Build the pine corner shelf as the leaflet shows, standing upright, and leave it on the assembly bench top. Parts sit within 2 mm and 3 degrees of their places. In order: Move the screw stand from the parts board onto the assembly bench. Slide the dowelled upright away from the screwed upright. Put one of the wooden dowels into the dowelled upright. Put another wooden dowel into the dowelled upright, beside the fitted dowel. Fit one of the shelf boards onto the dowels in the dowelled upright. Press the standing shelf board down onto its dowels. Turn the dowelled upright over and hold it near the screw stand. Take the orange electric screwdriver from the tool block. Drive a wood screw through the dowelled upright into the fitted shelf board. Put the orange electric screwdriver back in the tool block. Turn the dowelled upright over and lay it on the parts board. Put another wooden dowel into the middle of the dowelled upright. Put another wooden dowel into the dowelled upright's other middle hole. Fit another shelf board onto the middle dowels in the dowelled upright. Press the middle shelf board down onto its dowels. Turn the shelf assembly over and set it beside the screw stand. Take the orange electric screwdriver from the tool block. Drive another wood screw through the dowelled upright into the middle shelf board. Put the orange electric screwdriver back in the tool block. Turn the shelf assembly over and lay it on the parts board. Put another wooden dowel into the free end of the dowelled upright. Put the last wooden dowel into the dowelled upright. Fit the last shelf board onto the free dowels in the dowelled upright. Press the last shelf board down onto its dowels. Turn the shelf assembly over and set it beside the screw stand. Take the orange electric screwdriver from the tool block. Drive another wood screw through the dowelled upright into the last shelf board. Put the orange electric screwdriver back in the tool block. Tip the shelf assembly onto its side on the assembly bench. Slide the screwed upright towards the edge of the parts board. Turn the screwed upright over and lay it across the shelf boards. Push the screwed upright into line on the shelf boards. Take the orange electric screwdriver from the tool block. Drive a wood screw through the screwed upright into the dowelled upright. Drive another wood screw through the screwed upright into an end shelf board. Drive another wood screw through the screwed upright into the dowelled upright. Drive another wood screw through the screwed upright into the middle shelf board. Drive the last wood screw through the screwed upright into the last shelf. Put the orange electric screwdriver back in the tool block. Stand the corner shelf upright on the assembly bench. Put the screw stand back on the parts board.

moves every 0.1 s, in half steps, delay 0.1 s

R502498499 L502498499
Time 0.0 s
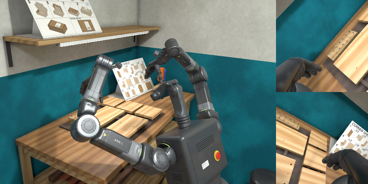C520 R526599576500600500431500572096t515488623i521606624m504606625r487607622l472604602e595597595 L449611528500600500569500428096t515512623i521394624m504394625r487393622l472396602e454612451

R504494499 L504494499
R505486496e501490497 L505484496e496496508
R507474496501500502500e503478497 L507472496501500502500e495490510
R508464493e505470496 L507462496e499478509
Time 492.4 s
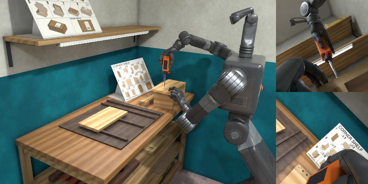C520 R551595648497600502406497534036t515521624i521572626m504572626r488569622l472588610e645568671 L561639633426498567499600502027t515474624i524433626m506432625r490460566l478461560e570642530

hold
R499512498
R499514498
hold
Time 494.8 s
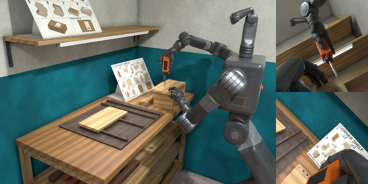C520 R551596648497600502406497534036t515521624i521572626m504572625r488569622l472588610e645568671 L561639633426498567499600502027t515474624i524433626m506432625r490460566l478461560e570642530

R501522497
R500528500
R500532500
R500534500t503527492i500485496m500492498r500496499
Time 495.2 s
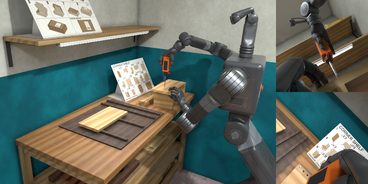C520 R551596648497600502406496534036t514521624i521571626m504572625r488569622l472588610e645568671 L561639633426498567499600502027t515474624i524433626m506432625r490460566l478461560e570642530

R501536502
R501538502
R501540502
hold
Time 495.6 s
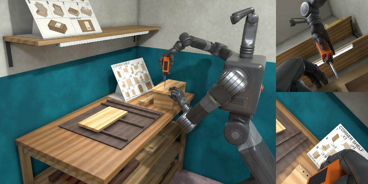C520 R551597647496600502406495534036t512520623i522571625m504573625r487569622l472588610e645569671 L561639633426498567499600502027t515474624i524433626m506432625r490460566l478461560e570642530

R501540504
hold
R501540502
R501540502
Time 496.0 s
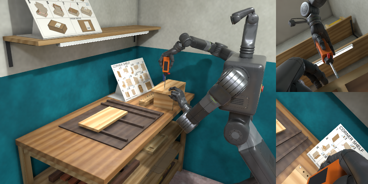C520 R551597648496600502406495533036t512520623i522571625m504573625r487569622l472588610e645569671 L561639633426498567499600502027t515474624i524433626m506432625r490460566l478461560e570642530

R501542502
hold
hold
hold
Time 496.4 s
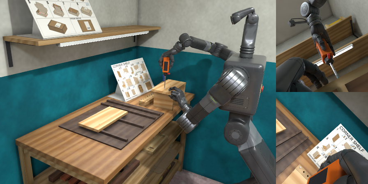C520 R551598647496600502406495533036t511520623i522570625m504573625r487569622l472588610e645569671 L561639633426498567499600502027t515474624i524433626m506432625r490460566l478461560e570642530

R501542504
hold
hold
hold
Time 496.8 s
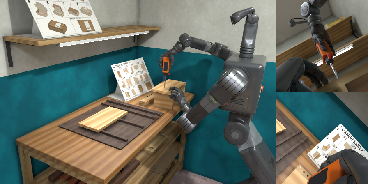C520 R551598647496600502406495533036t511520623i522570625m505573625r487569622l472588610e645570671 L561639633426498567499600502027t515474624i524433626m506432625r490460566l478461560e570642530

R501542504
hold
R503542501
hold
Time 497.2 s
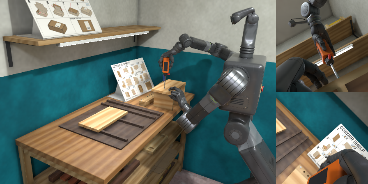C520 R551598648496600502406495533036t511521623i522570625m505573625r487569622l472588610e646570671 L561639633426498567499600502027t515474624i524433626m506432625r490460566l478461560e570642530

hold
R501542504
hold
R501542504
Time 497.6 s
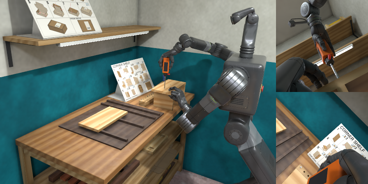C520 R551599647495600502406495533036t510521623i522570625m505573625r487569622l472588610e646570671 L561639633426498567499600502027t515474624i524433626m506432625r490460566l478461560e570642530

hold
R501542504
R503542503
R503542503
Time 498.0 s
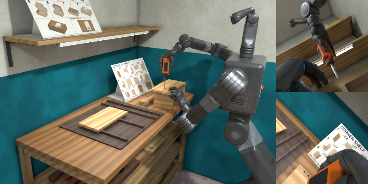C520 R551599647495600502406495533036t509521623i522570625m505574625r487569622l472588610e646570671 L561639633426498567499600502027t515474624i524433626m506432625r490460566l478461560e570642530

hold
R501542504
R501544504
hold
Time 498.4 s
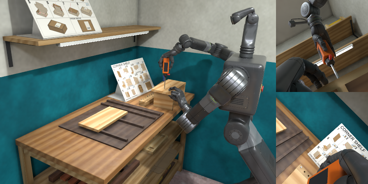C520 R551600647495600502406495533036t508521623i522570625m505574625r487569622l472588610e646570671 L561639633426498567499600502027t515474624i524433626m506432625r490460566l478461560e570642530

hold
hold
R503542503
R503542503
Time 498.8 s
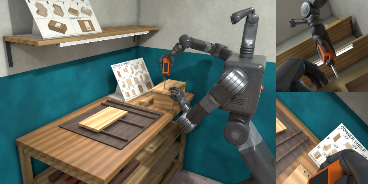C520 R551600647495600502406495533036t507521623i522570625m505574625r487569622l472588610e646570671 L561639633426498567499600502027t515474624i524433626m506432625r490460566l478461560e570642530

R503542503
hold
R501544504
hold
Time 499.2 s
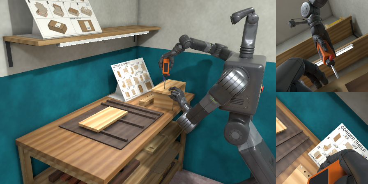C520 R551600647495600502406495533036t507521622i522570625m505574625r487569622l472588610e646571671 L561639633426498567499600502027t515474624i524433626m506432625r490460566l478461560e570642530

hold
hold
R503542503
R503542503
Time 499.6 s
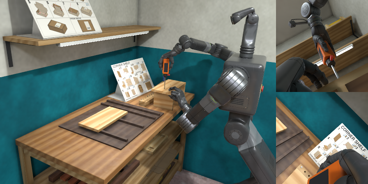C520 R551600647495600502406495533036t506521622i522570625m505574625r487569622l472588610e646571671 L561639633426498567499600502027t515474624i524433626m506432625r490460566l478461560e570642530

R503544503
hold
hold
hold
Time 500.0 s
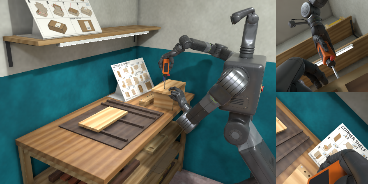C520 R551601647495600502406495533035t505521622i522569625m505575625r487569622l472588610e646571671 L561639633426498567499600502027t515474624i524433626m506432625r490460566l478461560e570642530

hold
R503542503
R503544503
hold
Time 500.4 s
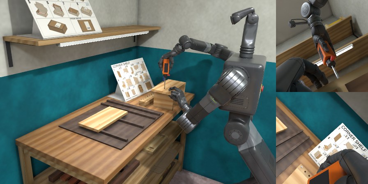C520 R551601647495600502406495532035t504521622i522569625m505575625r487569622l472588610e646571671 L561639633426498567499600502027t515474624i524433626m506432625r490460566l478461560e570642530

hold
hold
Rt514526495
hold
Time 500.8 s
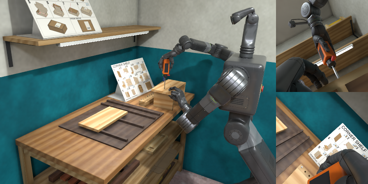C520 R551601647495600502406494532035t502521622i522568625m506575626r487569622l472588610e646571671 L561639633426498567499600502027t515474624i524433626m506432625r490460566l478461560e570642530

hold
R501514504
R502484506
R499448515500506494500
R498418526
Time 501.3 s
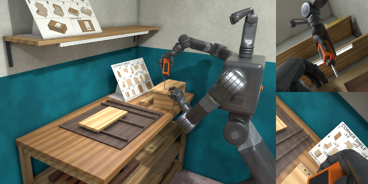C520 R551599649498600502406498534036t507522623i522570625m505575626r487568622l472588610e646571671 L561639633426498567499600501027t515474624i524433626m506432625r490460566l478461560e570642530

R501424552501506497500t506526493i498485496
R505454583501506497500e517484500
R506482604500506500500t504525493e522496503
R505496613500506500500e522502503
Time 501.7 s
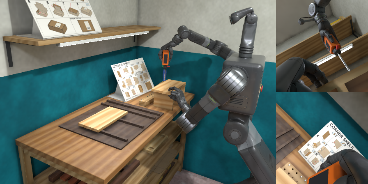C520 R551587663500600502407499537036t507522623i522571625m505575626r487567622l472588610e645566671 L560639633426498567499600502027t515474624i524433626m506432625r490460566l478461560e569642530

R507506612t504525493
R505510608502504499500
R507516606502506499500t503525493m500489497
R507522606502506499500
